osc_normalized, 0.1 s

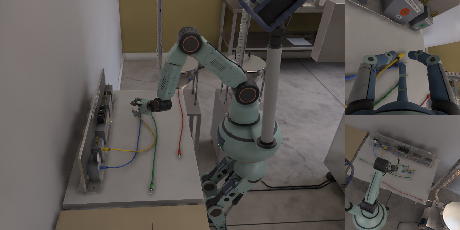R 513 -170 920, 54 -66 -51, -52 -75 41, 30, tips 0 -23 147, 19 11 147, -20 11 146. Base. Camera 437 1266 1856, -7 -82 -57, -100 7 2

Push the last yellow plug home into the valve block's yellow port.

[-0.001, -0.008, -0.031, 0.006, 0.020, -0.041, 0.58, 0.000, 0.000, 0.000, 0.000, 0.000, 0.000, 0.000, 0.000, 0.000, 0.000, 0.000, 0.000]
